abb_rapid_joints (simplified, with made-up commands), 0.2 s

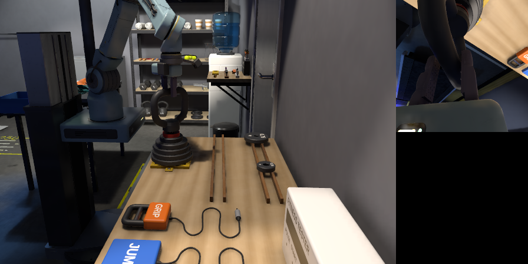R joints 28 28 -25 97 -5 68 56, 413 -361 236, 1 0 -100, 74 -67 0, 31. Torso joints 511. Base. Camera 559 -1329 424, -7 95 -31, 100 7 -1
MoveAbsJ [27.8,27.7,-25.2,97.0,-4.9,68.3,55.7], v10, fine, tool0;
g_MoveTo 31.5;
Set_torso [511.3];
Set_base [0.0,0.0,0.0];

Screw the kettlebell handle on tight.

MoveAbsJ [27.8,27.8,-25.2,97.1,-4.9,68.3,55.8], v10, fine, tool0;
g_MoveTo 37.3;
